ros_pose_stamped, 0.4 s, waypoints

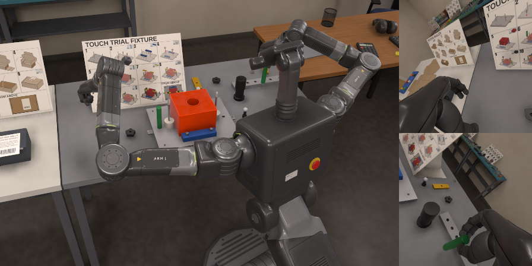R 499 -324 162, 0 0 -100, 96 26 0, 12, tips 15 33 125, 23 60 125, 6 59 126, -10 42 56, -22 42 51. L 523 449 213, 0 0 -100, -89 -45 0, 61, tips 15 -9 125, 24 -85 125, 6 -84 126, -10 -41 66, -22 -40 59. Base. Camera -594 756 1084, 62 -42 -67, -53 -85 4
right_pose: {position: {x: 0.4990, y: -0.3244, z: 0.1622}, orientation: {x: 0.607, y: 0.795, z: -0.001, w: 0.001}}
right_gripper: {position: 0.0121}
right_thumb: {thumb_x: 0.0152, thumb_y: 0.0325, thumb_z: 0.1247}
right_index: {index_x: 0.0234, index_y: 0.0602, index_z: 0.1255}
right_middle: {middle_x: 0.0062, middle_y: 0.0590, middle_z: 0.1261}
right_ring: {ring_x: -0.0100, ring_y: 0.0420, ring_z: 0.0562}
right_little: {little_x: -0.0218, little_y: 0.0415, little_z: 0.0509}
left_pose: {position: {x: 0.5229, y: 0.4494, z: 0.2128}, orientation: {x: -0.853, y: 0.523, z: 0.002, w: 0.000}}
left_gripper: {position: 0.0606}
left_thumb: {thumb_x: 0.0149, thumb_y: -0.0088, thumb_z: 0.1248}
left_index: {index_x: 0.0237, index_y: -0.0847, index_z: 0.1251}
left_middle: {middle_x: 0.0059, middle_y: -0.0841, middle_z: 0.1257}
left_ring: {ring_x: -0.0100, ring_y: -0.0407, ring_z: 0.0664}
left_little: {little_x: -0.0217, little_y: -0.0396, little_z: 0.0591}
base: {forward: 0.0000, left: 0.0000, turn_left: 0.000}

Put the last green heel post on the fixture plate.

right_pose: {position: {x: 0.4675, y: -0.2040, z: 0.1611}, orientation: {x: 0.606, y: 0.795, z: -0.001, w: 0.002}}
right_gripper: {position: 0.0000}
right_thumb: {thumb_x: 0.0162, thumb_y: 0.0459, thumb_z: 0.1206}
right_index: {index_x: 0.0226, index_y: 0.0538, index_z: 0.1233}
right_middle: {middle_x: 0.0059, middle_y: 0.0521, middle_z: 0.1230}
right_ring: {ring_x: -0.0100, ring_y: 0.0430, ring_z: 0.0557}
right_little: {little_x: -0.0214, little_y: 0.0415, little_z: 0.0508}
left_pose: {position: {x: 0.5229, y: 0.4495, z: 0.2127}, orientation: {x: -0.853, y: 0.523, z: 0.001, w: 0.000}}
left_gripper: {position: 0.0602}
left_thumb: {thumb_x: 0.0151, thumb_y: -0.0082, thumb_z: 0.1248}
left_index: {index_x: 0.0237, index_y: -0.0847, index_z: 0.1250}
left_middle: {middle_x: 0.0058, middle_y: -0.0836, middle_z: 0.1257}
left_little: {little_x: -0.0217, little_y: -0.0397, little_z: 0.0591}
base: {forward: 0.0001, left: -0.0001, turn_left: 0.000}
